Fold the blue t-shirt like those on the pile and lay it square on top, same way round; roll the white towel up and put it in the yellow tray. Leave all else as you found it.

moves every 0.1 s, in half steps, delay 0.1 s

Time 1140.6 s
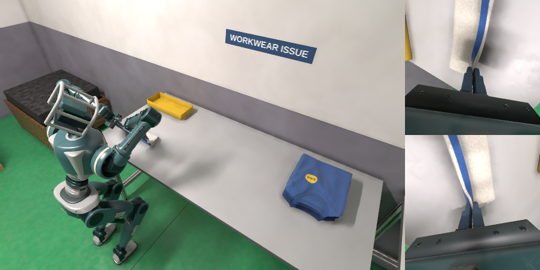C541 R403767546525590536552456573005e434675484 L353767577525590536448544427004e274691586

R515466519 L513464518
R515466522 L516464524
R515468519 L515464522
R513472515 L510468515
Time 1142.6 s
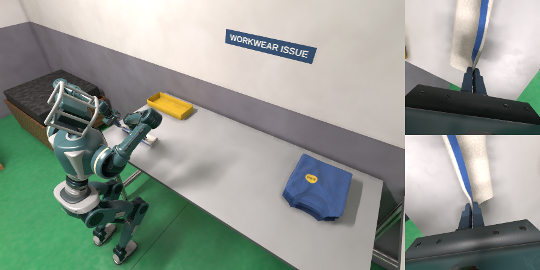C541 R400763543520594529554465576005e436674481 L350763573520594529446535424004e272690585

R496522493496500502500 L494524492
R496522493496500504500 L496524493494500503500
R496522493 L496524493
R497512497499500501500 L497514497
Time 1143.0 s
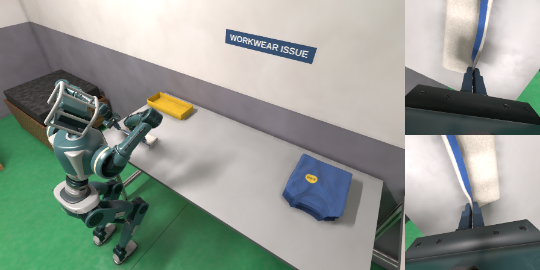C541 R400768541519595526555468577005e436676483 L349768572519595526445532423004e273691586

R499504499 L499504499499500501500
hold
hold
R499508499496500502500 L499510499497500503500e503494500
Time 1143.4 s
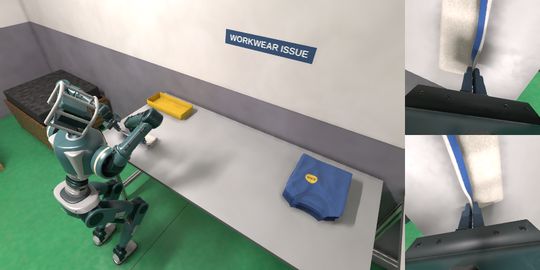C541 R399769541518595526555469577005e436676484 L349770571518595525445531422004e274692586

R497518497494500503500 L497518497496500504500e506498503
R498522496493500504500 L497522497494500503500
R498518496494500506515 L497522494494500503516
R494514492496500504500 L494514492496500504500
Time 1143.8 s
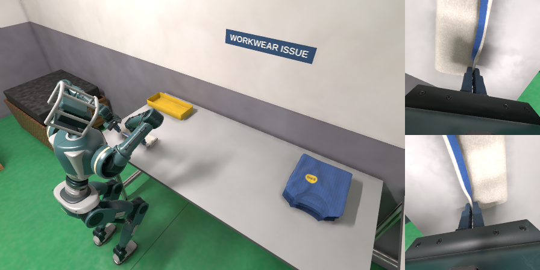C541 R399772540516596522556472578005e436678485 L348773571516596523445528422004e275692587

R491508489497500503518 L491508489496500504518
R491502489496500502500 L491502489494500503500
R493498490496500502507 L493500490494500503507
R494498492497500503500 L496498490
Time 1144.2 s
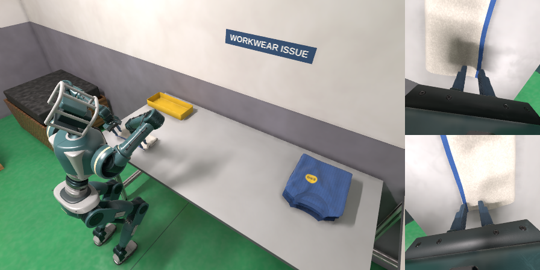C541 R397774538514597519556477579031e437679486 L346775569513597519444523420031e275693587

R494496492496500504508 L494496492497500503508
R496488496494500503500 L497486494496500504500
R497478497494500503508e500490489 L499478499494500503508
R499472499494500506500e501490484 L499474499494500503500
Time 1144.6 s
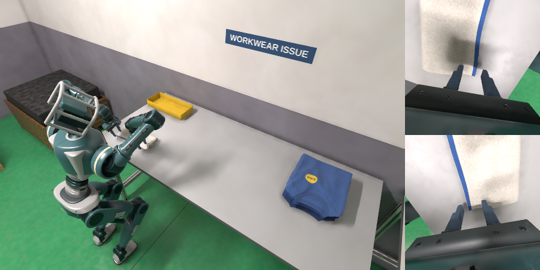C541 R396773537512598516557480580042e438680485 L345773567511598517443520420042e275693587

R500474500494500506508 L500474500494500503508
R507482510494500503500 L509482511494500503500
R513490521494500503507 L516490524496500504507
R516494527494500503500 L522494529496500504500
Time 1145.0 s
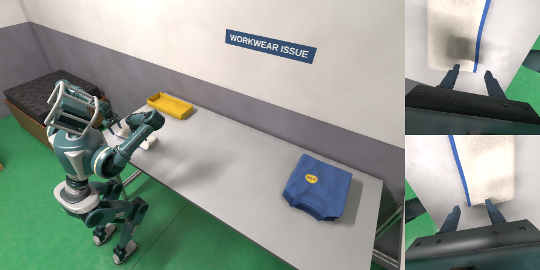C541 R397767538509599512557485581062e439679483 L347768569509599512443515419062e274692586

R518496528496500504508 L523494531494500503508
R518494528496500504500 L522492529494500503500
R518494528496500504507 L522492529496500504507e518494501
R518494528494500503500 L522494529496500504500
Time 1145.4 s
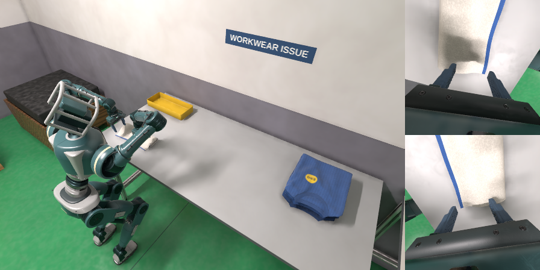C541 R401766544505599508558490581077e440682484 L351766575506600508443510419077e278692587

R516496527494500503509 L522496529497500503507
R516502524497500503500 L519504526496500502500
R515512522497500503508e499510513 L515510522496500502507
R516516521496500502500 L515516519497500503500
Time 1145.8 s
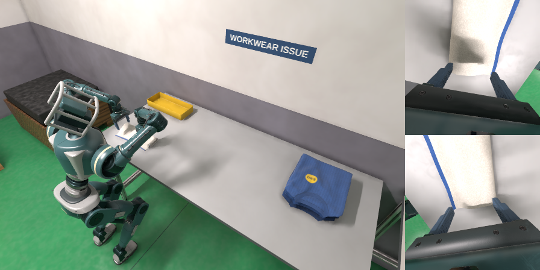C541 R404766549503600505558494581089e441685487 L355766580504600505442506419087e281692588

R513514518496500502500 L513516518497500503500
R509510511 L507510513
hold
hold
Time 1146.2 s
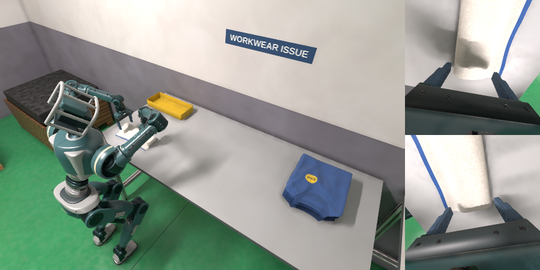C541 R407769553502600502558497581097e440687490 L358769584502600503442503418094e284695589

hold
R501504501500500500503 L504504504500500500504
R502510504499500501506 L507510507499500501500
R503512506 L506512508
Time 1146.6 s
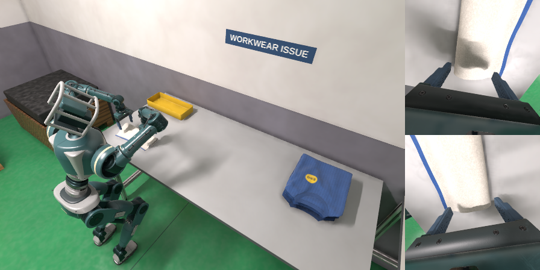C541 R407769553502600503558497581102e440688490 L359770585502600503442503418098e285695589

R503512506499500501500 L504512507499500501500
R503516503 L503516506
R501522501 L501522501
R500524500 L500524500e506506503
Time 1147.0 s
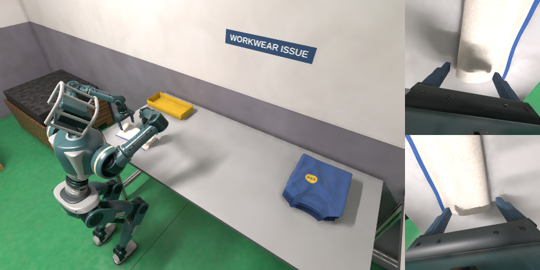C541 R408772554501600502558498581103e441690491 L359772586501600502442502418098e286696590

R500524500 L500524500500500500503e506504503
R500522500 L500522500e506506503
R500520500500500500497 L500520500500500500487e504506501
R500512500 L500512500
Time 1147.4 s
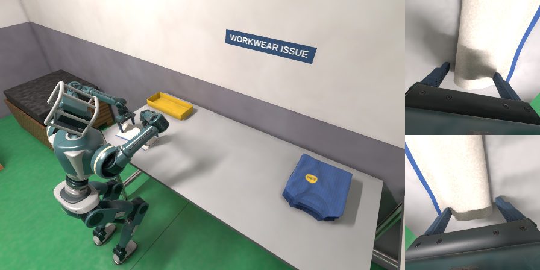C541 R408777554501600502558498581103e441692493 L360778586501600502442502418101e288698591

R500502500500500500497 L500502500500500500482
hold
R501498501501500499497 L500498500501500499490
R501496501 L500496500
